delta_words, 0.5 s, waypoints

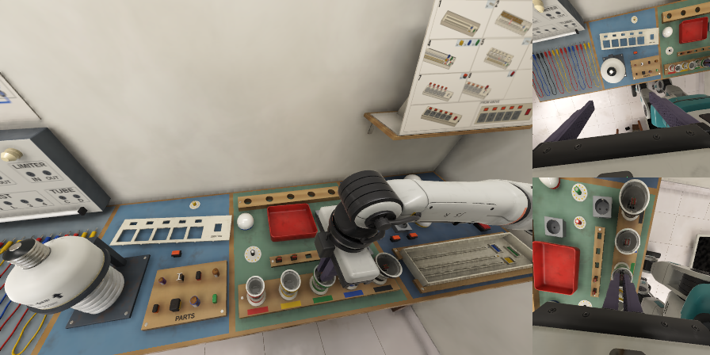R 136 446 158, 0 100 0, 14 0 -99, 9. L -368 99 79, 0 100 0, 99 0 10, 128. Base. Head -6 43. Camera 549, 0 68 73, 100 0 0

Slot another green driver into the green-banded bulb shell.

R down 9 tipaway 0 close 9 L right 0 B500500500
